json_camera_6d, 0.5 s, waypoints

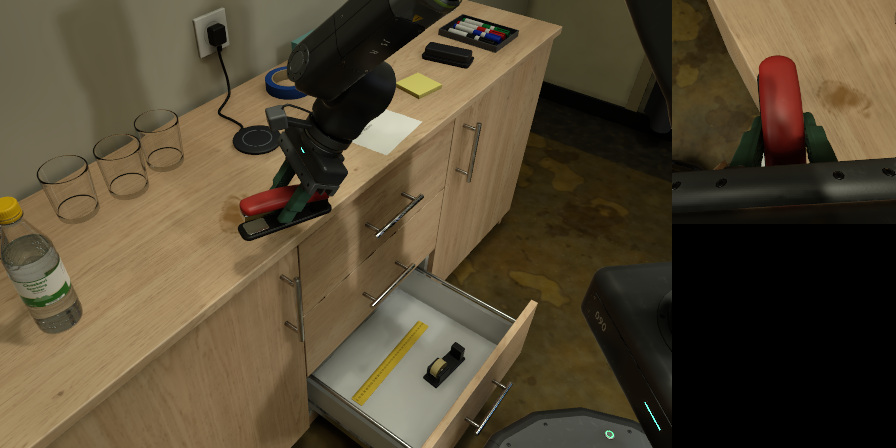R -83 -30 871, -51 68 53, -44 -73 52, 36. Camera 1394, -1 -74 -67
{"arm": {"position": [-0.083, -0.030, 0.871], "rotation": [-0.739, -0.031, -0.673, -0.443, -0.731, 0.520], "gripper": 0.036}}

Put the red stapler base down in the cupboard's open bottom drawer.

{"arm": {"position": [0.062, 0.050, 0.966], "rotation": [-0.696, 0.006, -0.718, -0.519, -0.696, 0.497], "gripper": 0.000}}
